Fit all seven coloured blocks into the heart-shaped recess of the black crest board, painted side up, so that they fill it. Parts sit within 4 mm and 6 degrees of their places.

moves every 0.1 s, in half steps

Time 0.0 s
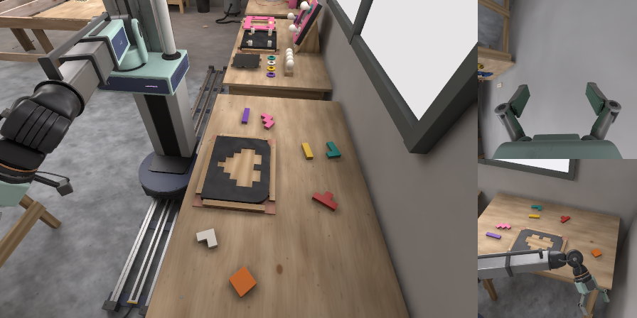C548 R382595293440559446565498424096e411564347

R500500500500500500473
R509502504500496500500
R526506507502492499500
R556512517505482497500
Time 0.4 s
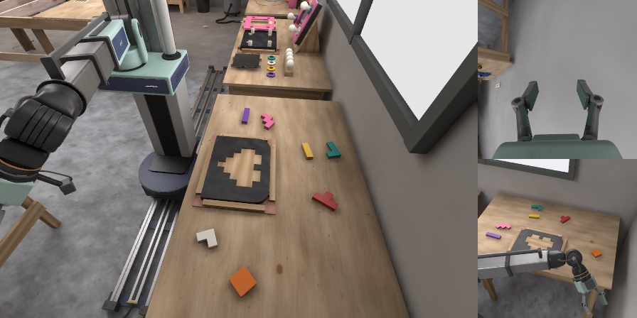C548 R385596293442560445567498426069e412564348

R591522528506472494500
R621532537507462493500
R639540544510456494500
R650548547512452492500
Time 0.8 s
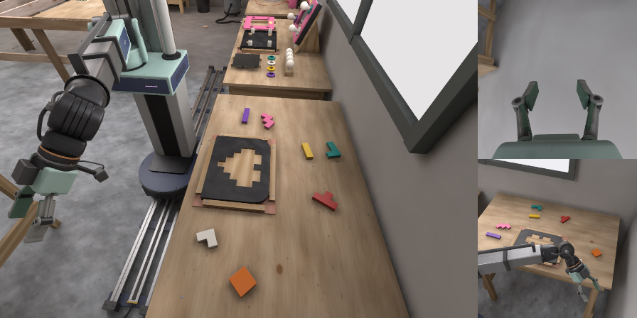C548 R400600298453563438579498438069e420566357

R653554547512450492500
R651560548513450494500
R651564548513448494500
R650568547516448495500
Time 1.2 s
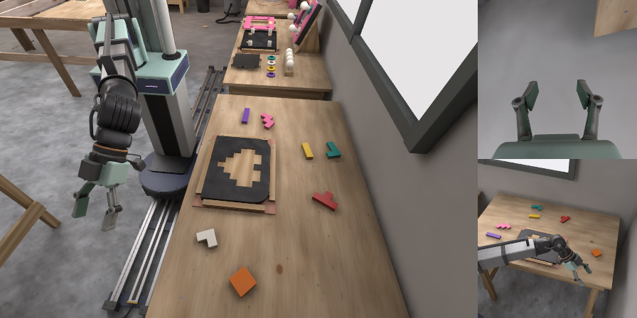C548 R425609306473569433593499462069e431571367

R649572548516448495500
R646578547517446496500
R643580547515444498500
R640586546516442499500
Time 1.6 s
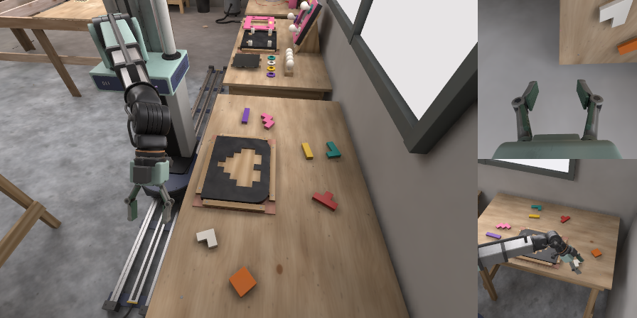C548 R449621313494575434600500491069e441579373

R637592544517440501500
R626592541515444502500
R608586536514452503500
R582572528510466501500
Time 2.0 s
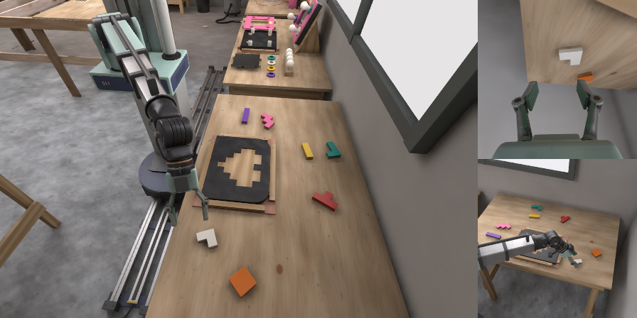C548 R471637321513581443597501524069e450588375

R558556520
R536540512
R518524505
R506514501
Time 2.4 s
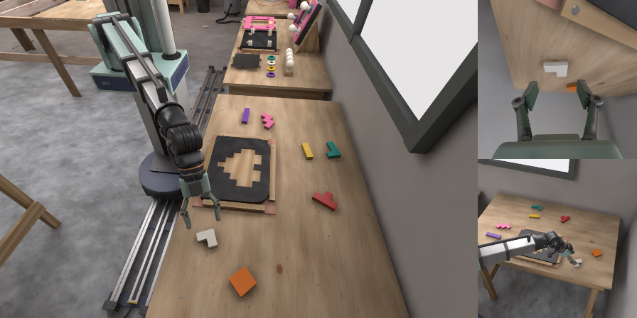C548 R477643323517582445596500529069e454594375

R500510500
hold
R500504500
hold
hold
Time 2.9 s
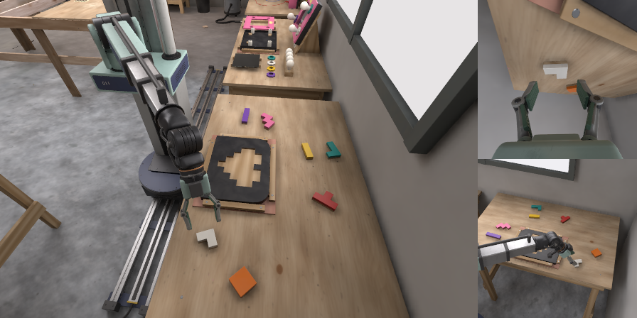C548 R477644323517582445596500529069e454595375

R501502494
R503506486
R504518473
R506528465
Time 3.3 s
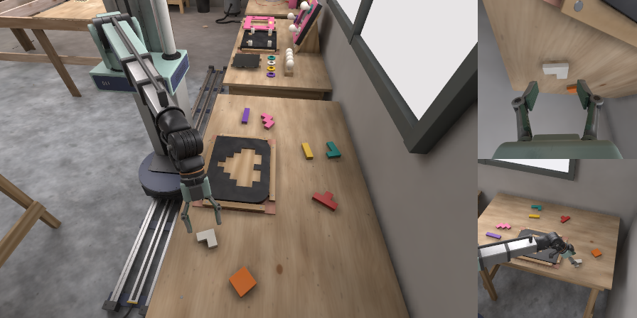C548 R477645321517582445596500529069e455596373

R505538471
R503542482
R500538493
R501528497
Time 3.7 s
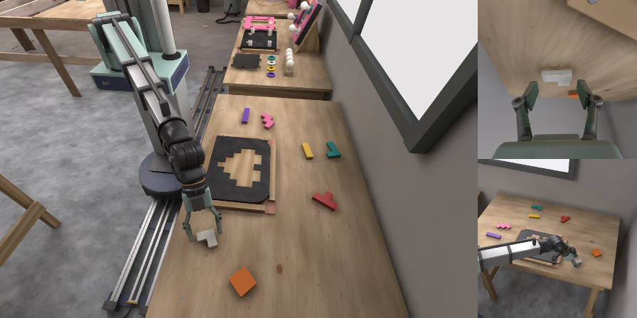C548 R478651317517582445596500529069e455601369

R500516500
R500508500
hold
R500502500500500500470
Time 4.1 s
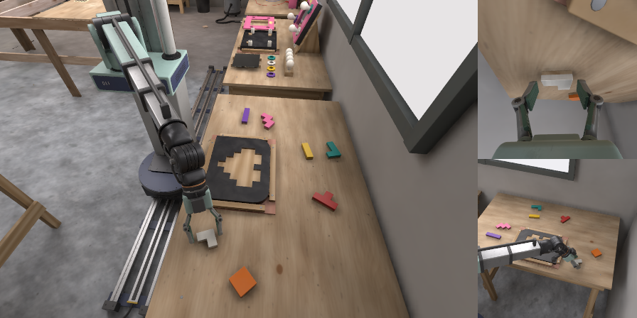C548 R478653317517582445596500529069e455603369

R500500500
hold
hold
hold
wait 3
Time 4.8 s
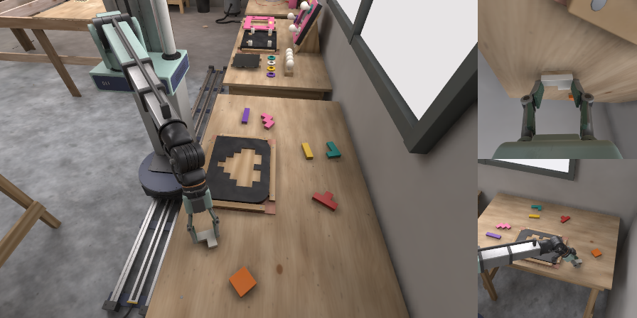C548 R478654317517582445596500529050e455603369

R500482500
R502462503501504502500
R508440516504520502500
R513432532510542501500
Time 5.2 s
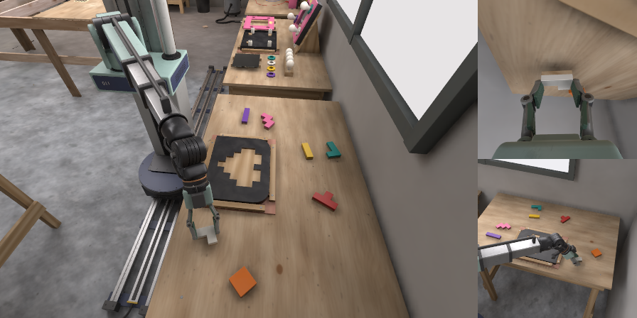C548 R479647318514583445597500524050e457599370

R519444545523560502500
R522460553534570502500
R525478555547572499500
R525488555555570493500
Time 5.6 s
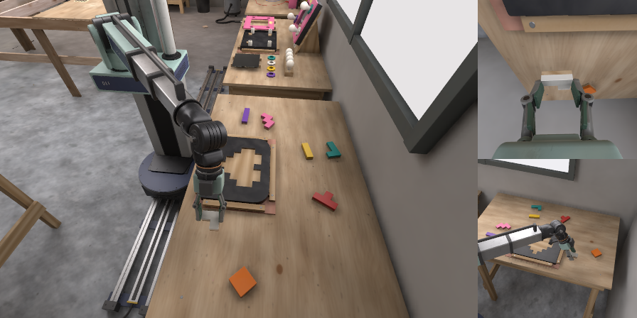C548 R482641326496592460599499487050e468589370

R524494553561566488500
R524498553562564482500
R526500557553568478500
R530500559539574480500
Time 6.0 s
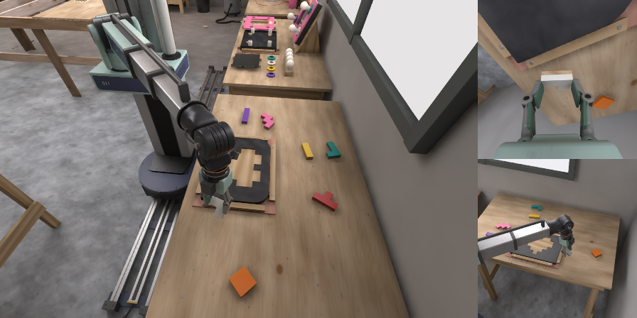C548 R486641335497600492587499451050e474584361

R532500562522582486500
R534500564512586492500
R535500566505590497500
R533500567502592499500
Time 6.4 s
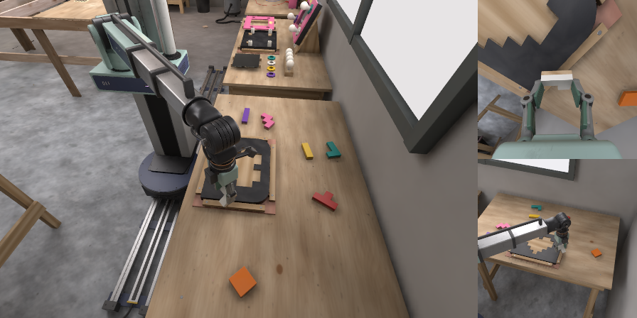C548 R491641344500600500560500420050e476583364

R534500568502592499500
R534500568500592500500
R536500567500592500500
R535500566500592500500
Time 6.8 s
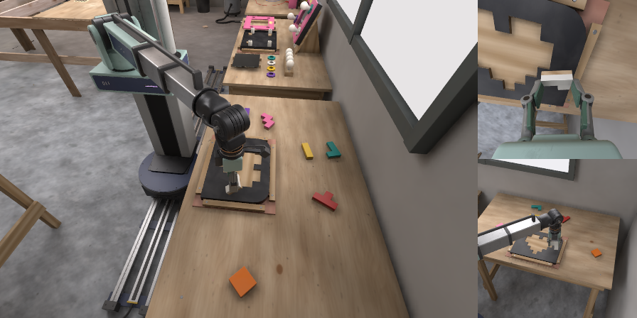C548 R497641356500600500507500400050e480583374

R535500566500592500500
R533500567502592499500
R533500567502592499500
R533500567500592500500
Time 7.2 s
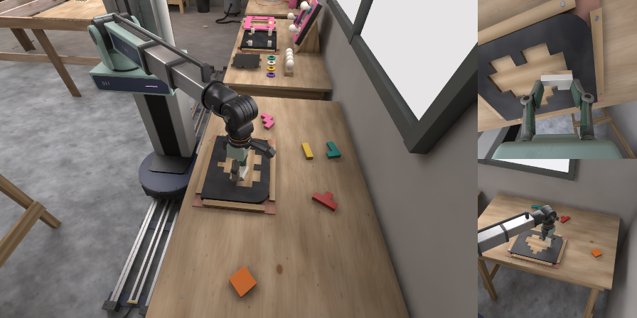C548 R502641366500600500463500407050e485583384

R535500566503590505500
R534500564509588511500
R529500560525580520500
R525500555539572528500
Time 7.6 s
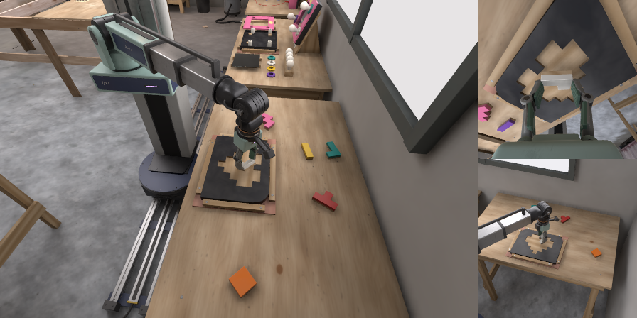C548 R507641376496600505424500435050e491584390

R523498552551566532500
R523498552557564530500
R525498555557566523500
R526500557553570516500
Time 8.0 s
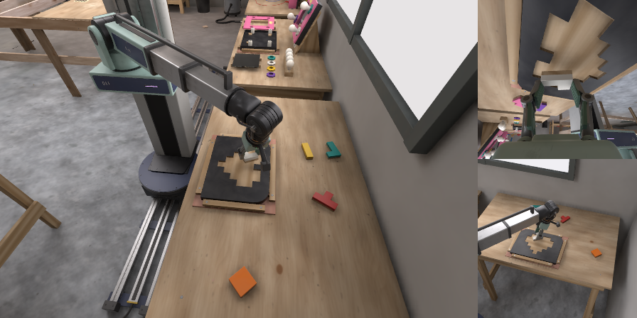C548 R511641385488592536405501467050e499587381

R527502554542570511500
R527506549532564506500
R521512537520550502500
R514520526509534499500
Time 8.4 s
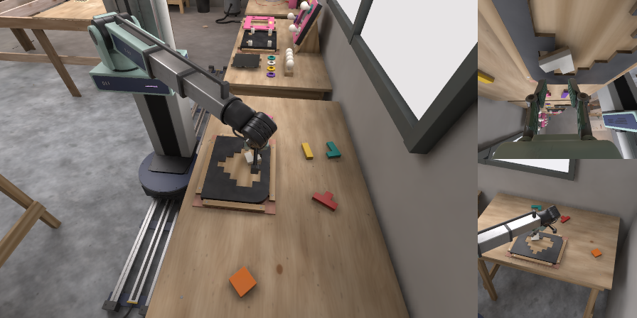C548 R515642394503582557400500505039e497593379

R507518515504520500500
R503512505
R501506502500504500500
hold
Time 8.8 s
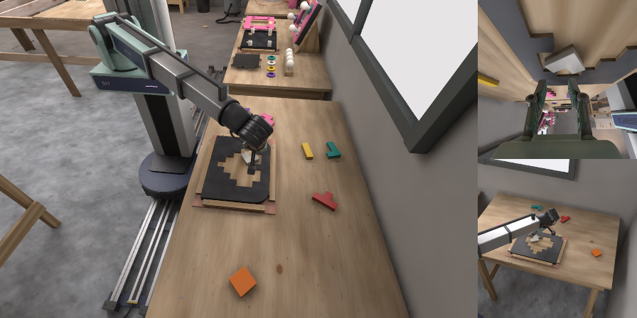C548 R516644395506582557401500511039e495595380

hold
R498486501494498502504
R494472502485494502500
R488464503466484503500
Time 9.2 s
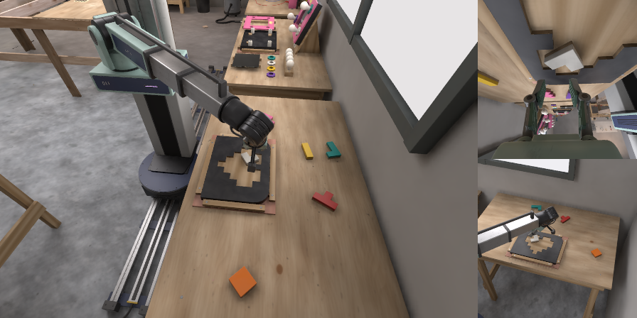C548 R516642395505584553400499510043e495593381

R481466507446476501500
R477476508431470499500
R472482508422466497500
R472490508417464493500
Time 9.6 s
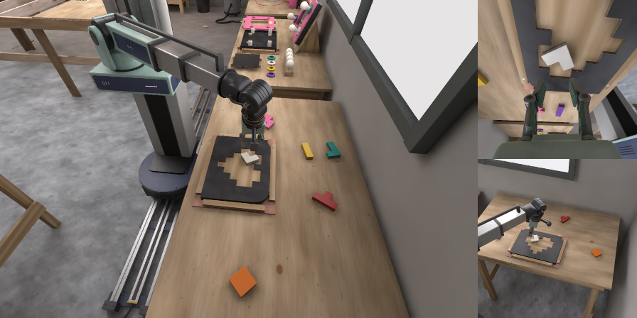C548 R512638396500597525400501496043e494583398

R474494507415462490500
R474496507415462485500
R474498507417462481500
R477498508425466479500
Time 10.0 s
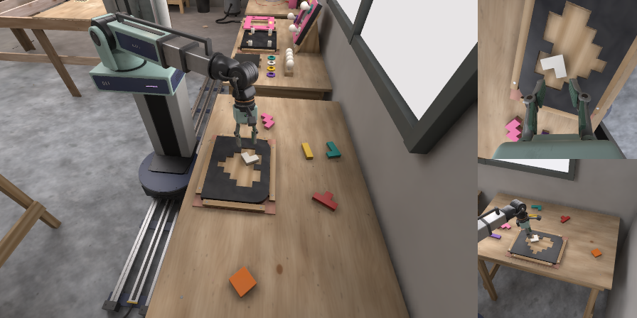C548 R508638397508596474404500472043e484582423

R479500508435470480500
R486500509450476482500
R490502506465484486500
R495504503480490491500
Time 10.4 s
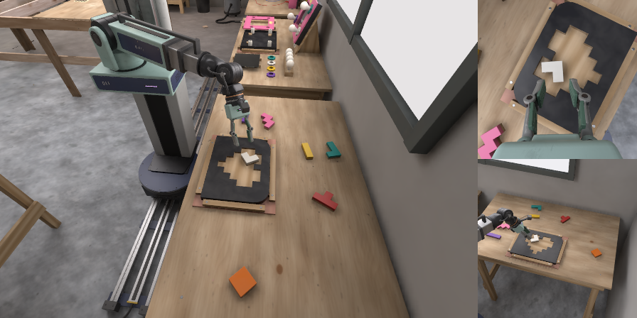C548 R505638398521585451408500460043e472588438

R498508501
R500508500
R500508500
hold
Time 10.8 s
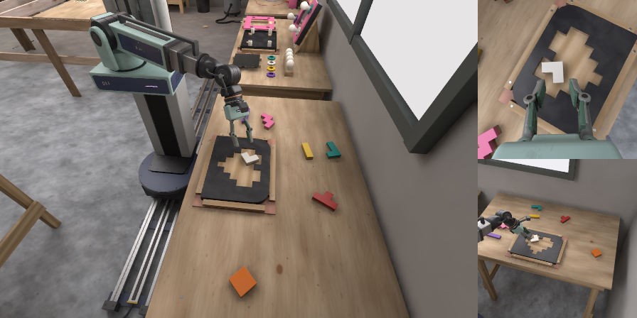C548 R505639398523583449409500459043e471590440

hold
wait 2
R501504494
R504508488
R508520479500498500500
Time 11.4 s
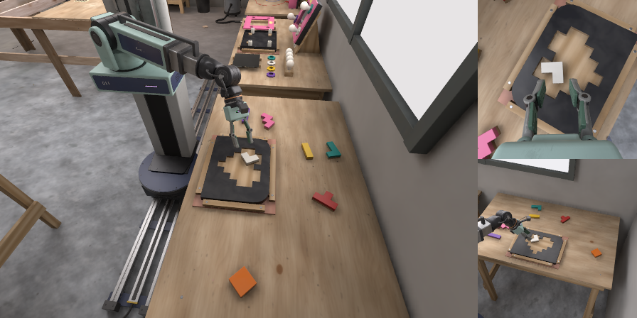C548 R505640398523583449409500459043e471590439

R510532475
R509542480
R504544488
R501538494
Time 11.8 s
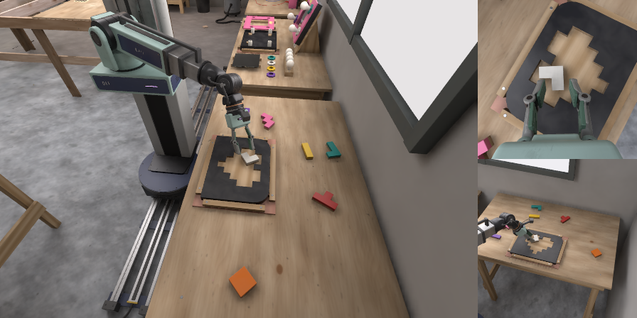C548 R507645394523583449409500458043e472595436

R501528497
hold
hold
R500502500
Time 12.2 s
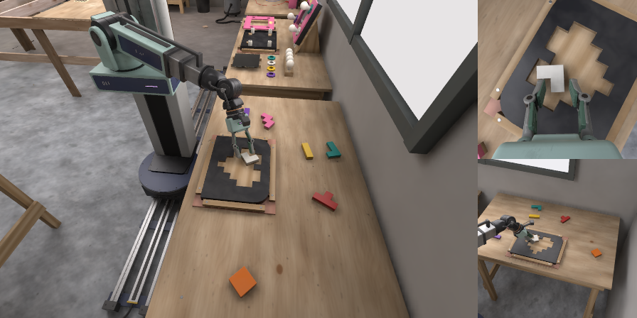C548 R507649394523583449409500458043e473598436

R500502500500500500470
hold
hold
hold
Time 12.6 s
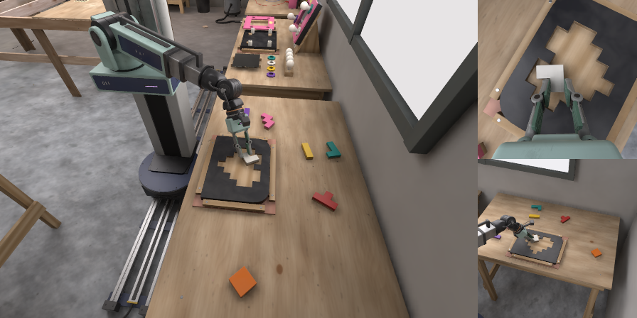C548 R507649394523583449409500458024e473598436

hold
hold
R500486500
R501470502500502500500
R506454510500516500500
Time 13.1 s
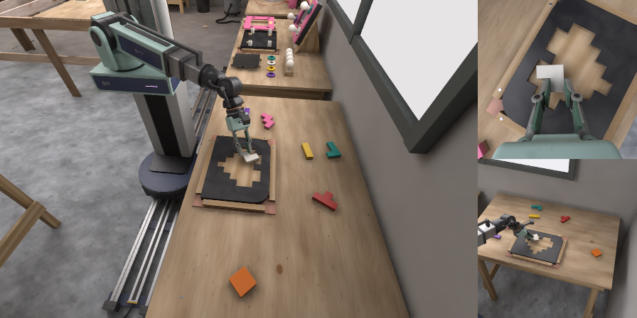C548 R507647394523583449409500458024e473597436

R513448518500534500500
R524460527500554500500
R530476533500566500500
R531494535500568500500
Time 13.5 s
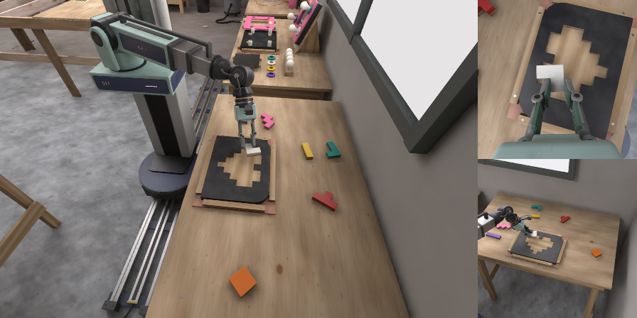C548 R510641398508583445401500486024e482591440

R526504531498560501500
R518514522498544501500
R511520514500526500500
R504520507
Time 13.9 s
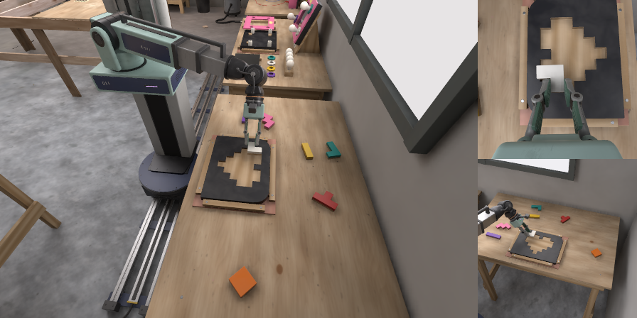C548 R513643402495583445400500510024e493593444

R502516503500506500500
R500512500500502500500
R500508500
hold
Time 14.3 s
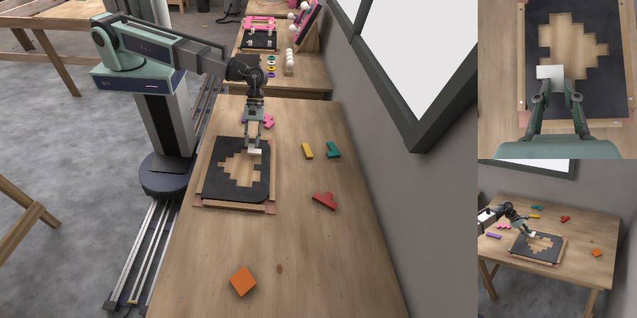C548 R514645402494583445401500511024e494595444

R500502500
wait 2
R500502500
R500508500
R500512500
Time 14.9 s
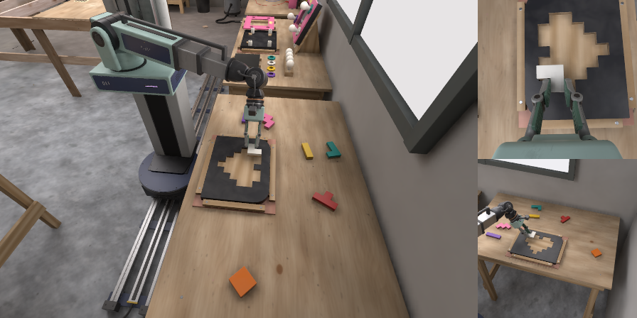C548 R514645402494583445401500511024e494595444

R500514500
R500514500
R501514502
R504516502
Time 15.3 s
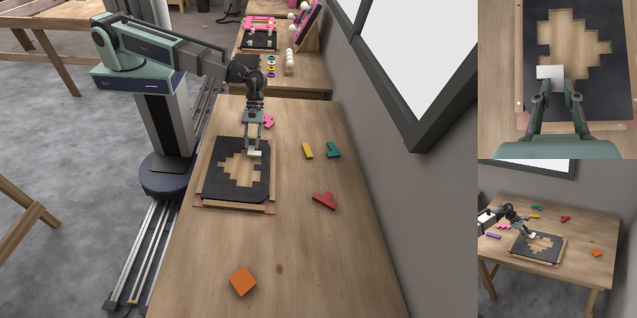C548 R513647402494583445401500511024e494597444

R504514502
hold
hold
hold
